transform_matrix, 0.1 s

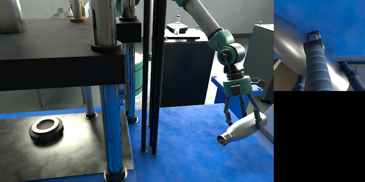R 850 458 111, 42 19 -89, -81 -36 -46, 95. Camera 1440 -71 644, -86 12 -49, 13 99 0
matrix: 0.411 -0.811 0.416 0.850 -0.912 -0.364 0.190 0.458 -0.003 -0.457 -0.889 0.111; gripper: 0.095

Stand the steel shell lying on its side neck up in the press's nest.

matrix: 0.590 -0.721 0.363 0.837 -0.807 -0.522 0.275 0.457 -0.009 -0.455 -0.891 0.131; gripper: 0.090
